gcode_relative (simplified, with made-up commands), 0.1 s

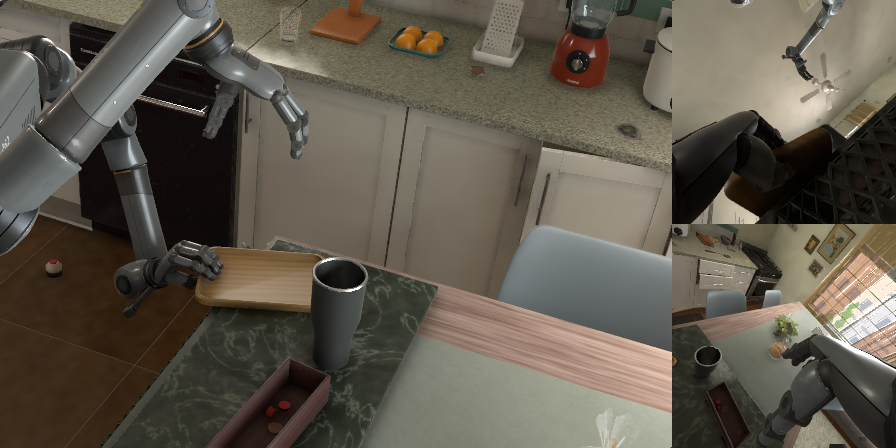R 532 -221 1518, 0 0 -100, 100 0 0, 96, tips 17 -13 122, 29 106 124, 6 107 125, -18 107 121. L 425 169 972, 94 -33 0, 5 14 -99, 3, tips 16 -34 123, 24 -54 124, 6 -53 124, -13 -51 121. Camera 640 -1405 2175, 1 83 -55, 99 5 9

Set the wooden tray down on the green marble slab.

T2 G91 G1 X0.6 Y0.0 Z-1.4 A0.0 B0.0 C0.0 S0.0
